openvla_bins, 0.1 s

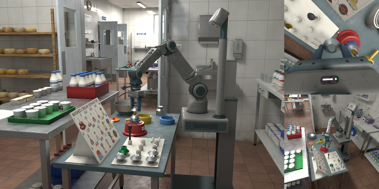R -40 90 1760, 0 99 17, -61 -14 78, 57. Base. Camera 609, 0 -98 -18

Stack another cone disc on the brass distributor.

126 121 145 128 128 128 121 128 128 128
